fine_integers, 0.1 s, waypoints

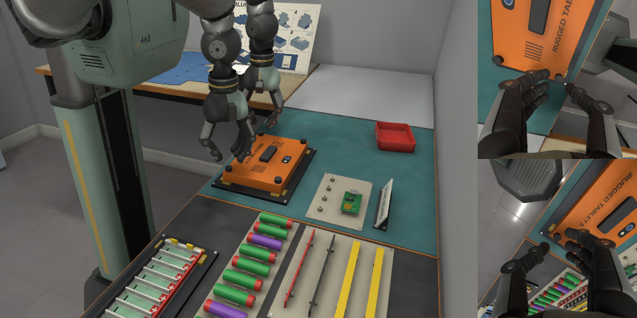R 356 -102 82, 2 2 -100, 73 68 3, 25, tips 0 -22 145, 23 21 147, 0 20 147, -23 20 147. L 358 98 81, 2 1 -100, -97 -23 -2, 25, tips 0 22 145, 23 -20 146, 0 -20 146, -23 -20 146. Base. Camera 669 -722 467, -36 79 -50, 91 41 -1
35593,-10224,8161,12433,28761,440,2467,0,-2187,14468,2303,2051,14665,0,2050,14665,-2303,2048,14665,35832,9756,8125,-24516,19365,-86,2484,0,2210,14504,2303,-2044,14626,0,-2045,14626,-2303,-2045,14626,0,0,0

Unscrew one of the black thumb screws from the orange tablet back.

35449,-10144,6632,13184,28415,548,2481,0,-2269,14450,2303,2054,14616,0,2054,14616,-2303,2053,14616,35744,9635,6675,-23902,20127,-234,2551,0,2204,14423,2303,-2136,14677,0,-2136,14677,-2303,-2136,14677,-60,27,1
